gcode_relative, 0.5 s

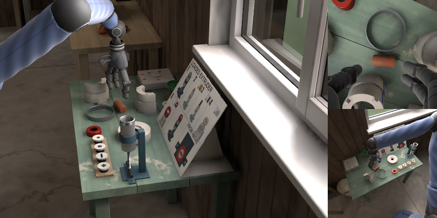R 645 -475 103, 0 0 -100, 38 92 0, 87, tips 0 -55 176, 15 54 178, -15 54 178. Base. Camera -725 -1751 990, 70 54 -47, 60 -80 0

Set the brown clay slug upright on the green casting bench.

G91 G1 X1.4 Y1.9 Z-27.6 A0.2 B-0.1 C-1.0 S86.7
